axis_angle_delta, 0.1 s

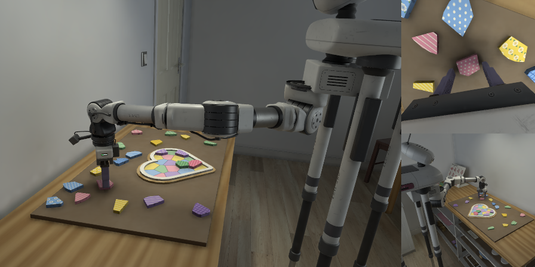R 841 184 862, -1 0 -100, 48 -88 -1, 64. Base. Camera 440 975 1332, 12 -94 -33, -99 -16 7

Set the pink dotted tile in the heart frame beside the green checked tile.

position: 0.2 0.0 0.0
base: 0.0 0.0 0.0
